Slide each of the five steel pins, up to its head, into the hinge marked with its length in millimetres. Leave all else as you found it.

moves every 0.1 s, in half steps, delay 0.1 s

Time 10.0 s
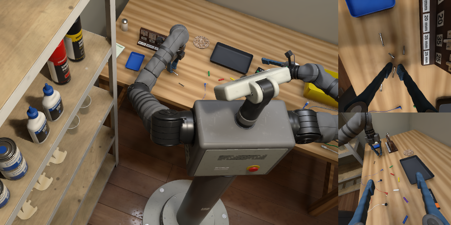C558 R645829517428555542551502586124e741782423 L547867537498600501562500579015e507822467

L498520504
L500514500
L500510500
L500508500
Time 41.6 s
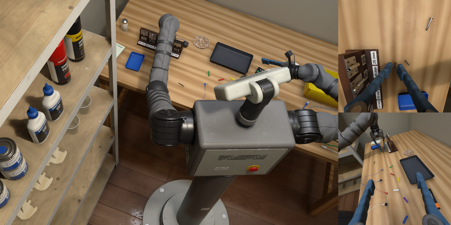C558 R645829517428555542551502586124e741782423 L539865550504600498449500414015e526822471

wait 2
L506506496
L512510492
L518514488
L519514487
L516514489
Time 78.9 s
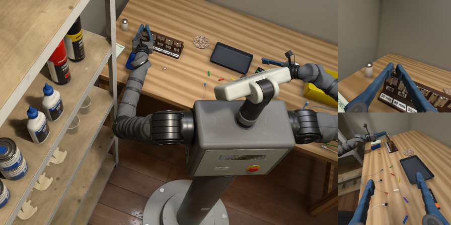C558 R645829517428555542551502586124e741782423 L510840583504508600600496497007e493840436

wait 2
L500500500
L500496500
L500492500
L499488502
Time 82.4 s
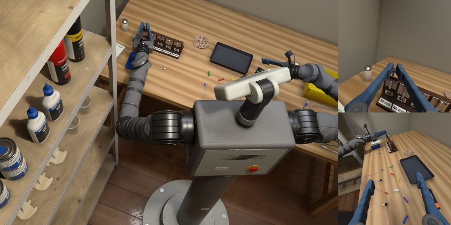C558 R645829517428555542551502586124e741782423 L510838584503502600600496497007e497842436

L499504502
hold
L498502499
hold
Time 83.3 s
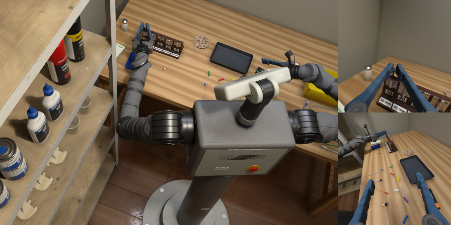C558 R645829517428555542551502586124e741782423 L510839584503502600600496497007e497842436

L502502501
L501502503
hold
L499500502
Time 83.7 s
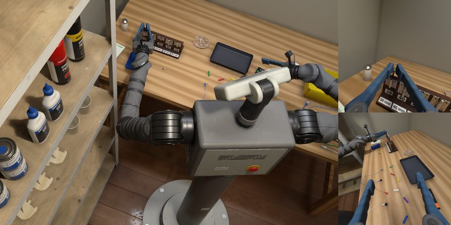C558 R645829517428555542551502586124e741782423 L511839584503502600600496497007e498842436

hold
L498500499
L498502495
L497502492
L497502492
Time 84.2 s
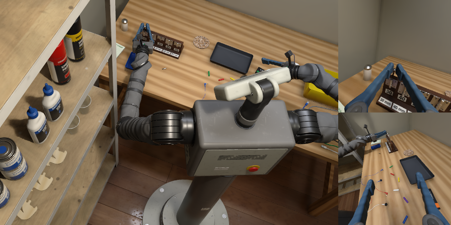C558 R645829517428555542551502586124e741782423 L510839584503502600600496497007e497842436

L497504492
hold
hold
hold
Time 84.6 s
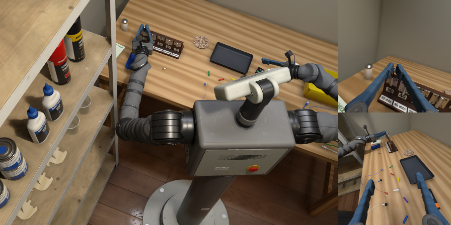C558 R645829517428555542551502586124e741782423 L510840583503502600600496497007e497843435

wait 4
L500498500
hold
L500496500
L500494500
L501494503500500496500
L502496505500500491500
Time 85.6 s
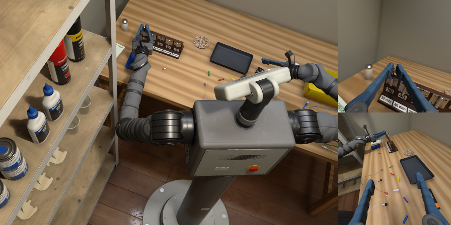C558 R645829517428555542551502586124e741782423 L510839583503502600600496497007e497843435

L503498508500500491500
L503498508500500491500
hold
hold
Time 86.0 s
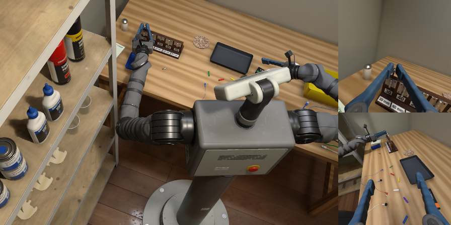C558 R645829517428555542551502586124e741782423 L510839584503502600600492497007e497842436

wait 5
L499500502
hold
L498500504501500503500
L500502504
hold
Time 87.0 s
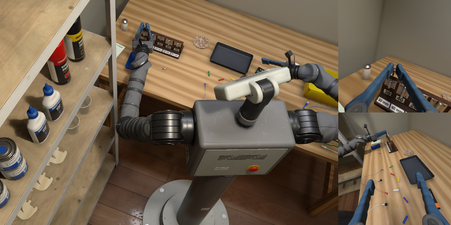C558 R645829517428555542551502586124e741782423 L510839584503502600600491497007e497842436

hold
L500500500
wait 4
L499500502
L500500504
L500498504
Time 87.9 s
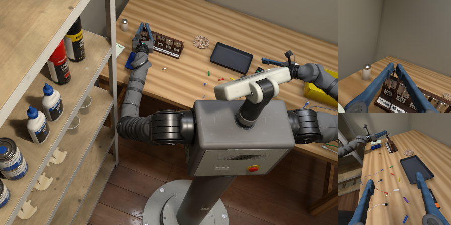C558 R645829517428555542551502586124e741782423 L510839585503502600600492497007e498842437

L501496503
L501498503
L500502500
L499504502
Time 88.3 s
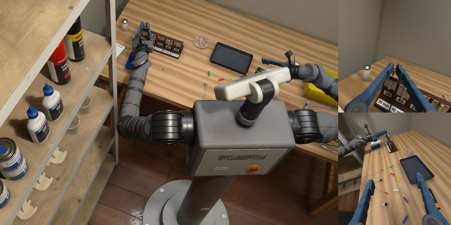C558 R645829517428555542551502586124e741782423 L510839585503502600600492497007e498842437

L499504502
hold
L498502499
hold
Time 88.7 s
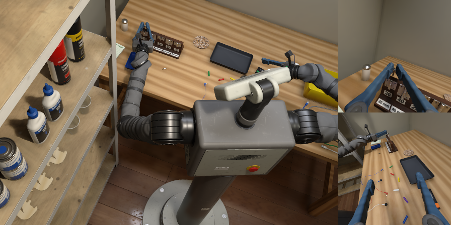C558 R645829517428555542551502586124e741782423 L510839586503502600600492497007e498842438

L499502497
hold
L502502496
L503502499
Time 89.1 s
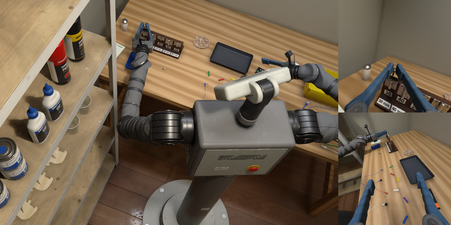C558 R645829517428555542551502586124e741782423 L510839585503502600600492497007e498842437

hold
L504500502
L501500503
hold
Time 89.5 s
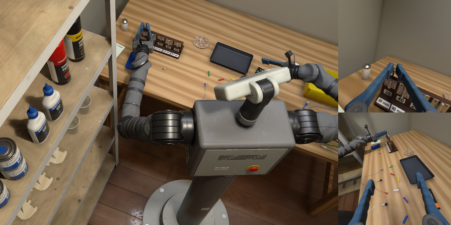C558 R645829517428555542551502586124e741782423 L511840585503502600600492497007e498842437

L498502504
L497502501
L499502497
L497500492
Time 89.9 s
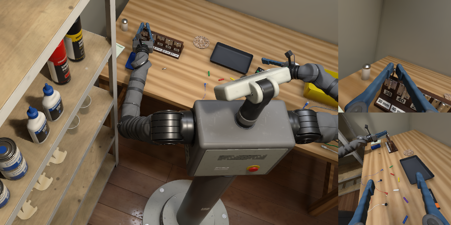C558 R645829517428555542551502586124e741782423 L510840586503502600600492497007e499842437

L497500488
L498502486
L499504488
hold
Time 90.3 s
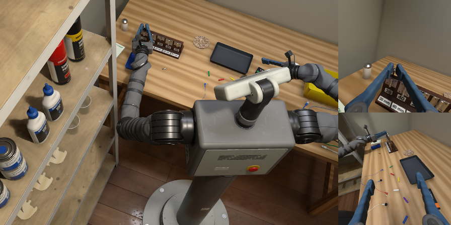C558 R645829517428555542551502586124e741782423 L510840584503502600600492497007e498843436

hold
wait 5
L501498498
L501496498
L500494500
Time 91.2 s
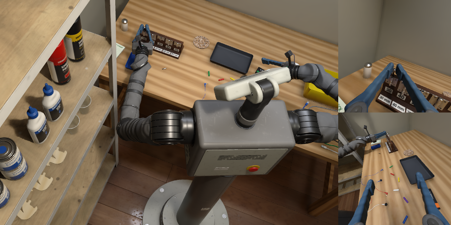C558 R645829517428555542551502586124e741782423 L510840583503502600600492497007e498843435

L499494502
L500494504499500497500
L501496507500500496500
L502498510500500496500
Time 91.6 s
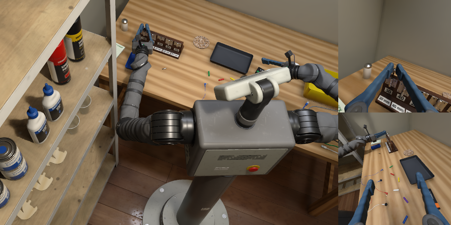C558 R645829517428555542551502586124e741782423 L510839583503502600600491497007e497843435

L502500510500500496500
L501500507500500496500
hold
hold
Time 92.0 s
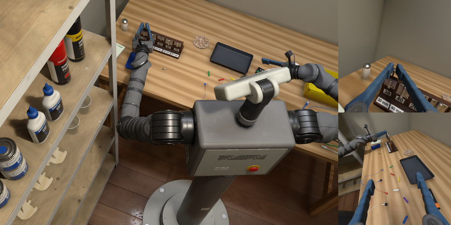C558 R645829517428555542551502586124e741782423 L510839585503502600599488497007e498842437

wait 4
L501498498495496502500
L501496498489492504500
L500496496481486504500e501496507
L500496496473482506500e505496513
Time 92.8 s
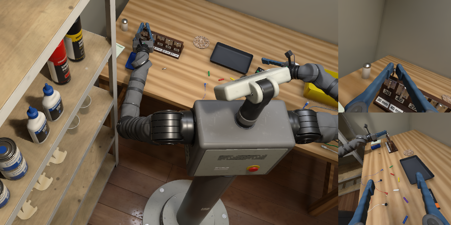C558 R645829517428555542551502586124e741782423 L510839585502504600599489499007e498842437

L500498496469480506500e512494523
L500500496466480507500e518492528
L499502493469482506500
L499502493472482505500
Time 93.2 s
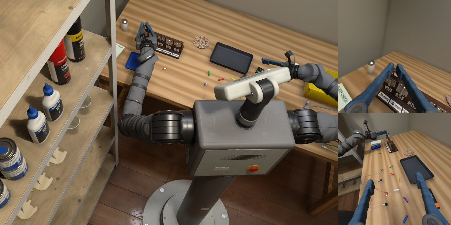C558 R645829517428555542551502586124e741782423 L510839584491520598599493511007e499841440

L499502493477486503500
L500502496482490501500
L499500497
L500500500496496500500
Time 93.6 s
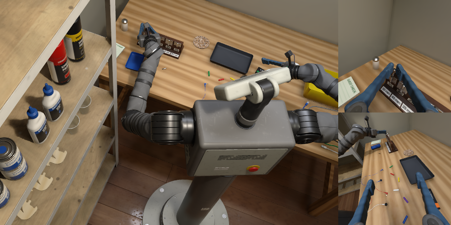C558 R645829517428555542551502586124e741782423 L510839583482533593598497520007e503840444

L498500499
hold
hold
L500500500
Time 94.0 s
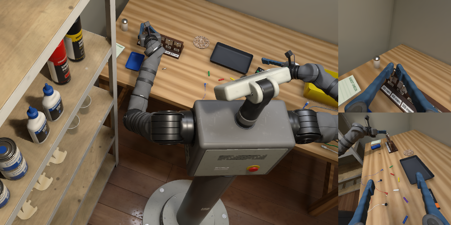C558 R645829517428555542551502586124e741782423 L510839583481534592598497521007e504840445

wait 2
L499502502
L498506504
L498508504
L499508502
L499508502
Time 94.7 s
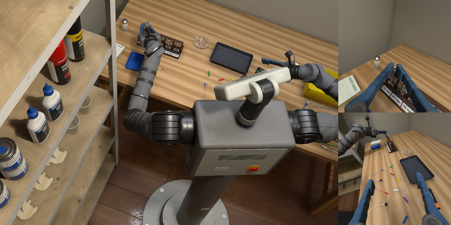C558 R645829517428555542551502586124e741782423 L510840583481534592598497521007e504840445

L500508500
L498508499
L500508500
L500508500
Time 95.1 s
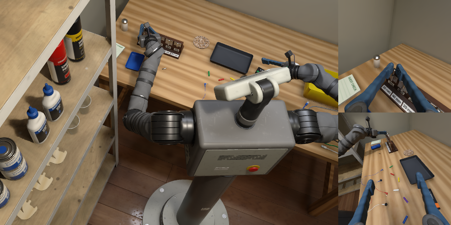C558 R645829517428555542551502586124e741782423 L510841583481534592598497521007e504840445

L500508500
hold
hold
hold
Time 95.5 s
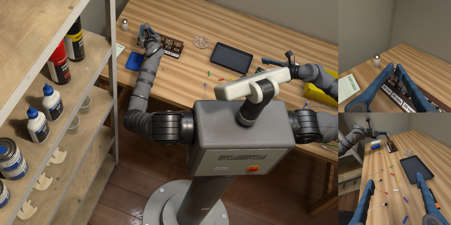C558 R645829517428555542551502586124e741782423 L510842583481534592598497521007e504840444

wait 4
L500504500
L500506500
L500510500
L500510500500500500508
L500510500
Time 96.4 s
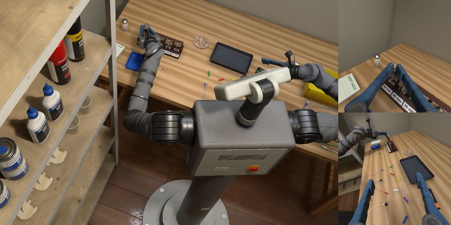C558 R645829517428555542551502586124e741782423 L510843583481534592598497521007e504841444

hold
L500504500
hold
hold
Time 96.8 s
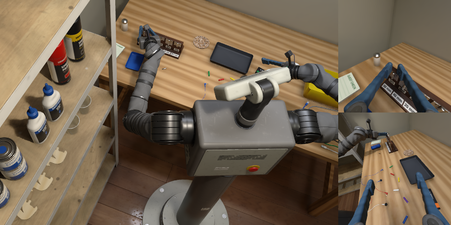C558 R645829517428555542551502586124e741782423 L510844583481534592598497521015e504841444

hold
L502500496
L502498490
L504496482
L505492474497502501500
L512492464485510509500
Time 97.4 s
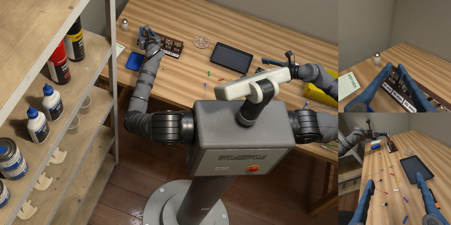C558 R645829517428555542551502586124e741782423 L510844582481534592598497521015e504841443

L518496455470520517500e460486497
L529506441454532530500e451474507
L539518428443540536500
L550530417434548541500
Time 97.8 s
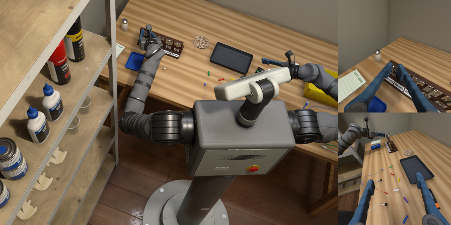C558 R645829517428555542551502586124e741782423 L512843575485545588599508513015e499840441

L556540413432554540500
L557548412431558537500
L556552413433562533500e497468542
L558554414432566529500e506470544
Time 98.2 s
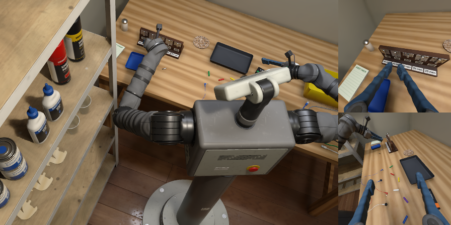C558 R645829517428555542551502586124e741782423 L521849561494572570593528478015e493834445

L559554417434570525500e515470550
L557554420435572519500
L554550428434572515500
L543540443439564510500
